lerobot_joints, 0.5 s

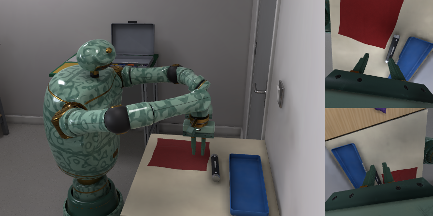R joints 125 29 -109 77 -102 108 96, 580 -190 225, 0 1 -100, -100 -6 0, 22. L joints 107 8 -84 72 136 -123 26, 547 13 192, -1 0 -100, 99 16 -1, 56. Torso joints 262. Base. Camera 742 -1263 933, -24 87 -44, 97 25 -3
{"right_j1.pos": 125.1, "right_j2.pos": 29.3, "right_j3.pos": -109.0, "right_j4.pos": 76.5, "right_j5.pos": -102.0, "right_j6.pos": 107.6, "right_j7.pos": 95.6, "right_grip.pos": 20, "left_j1.pos": 106.8, "left_j2.pos": 8.1, "left_j3.pos": -83.8, "left_j4.pos": 71.9, "left_j5.pos": 136.3, "left_j6.pos": -122.6, "left_j7.pos": 26.0, "left_grip.pos": 51, "t1.pos": 261.9, "forward.pos": 0.0, "left.pos": 0.0, "turn_left.pos": 0.0}

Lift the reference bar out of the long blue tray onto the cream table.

{"right_j1.pos": 128.8, "right_j2.pos": 32.3, "right_j3.pos": -106.4, "right_j4.pos": 82.7, "right_j5.pos": -104.0, "right_j6.pos": 109.3, "right_j7.pos": 98.7, "right_grip.pos": 20, "left_j1.pos": 112.1, "left_j2.pos": 10.1, "left_j3.pos": -85.5, "left_j4.pos": 78.1, "left_j5.pos": 138.2, "left_j6.pos": -120.5, "left_j7.pos": 29.1, "left_grip.pos": 51, "t1.pos": 209.0, "forward.pos": 0.2, "left.pos": -0.1, "turn_left.pos": 0.0}
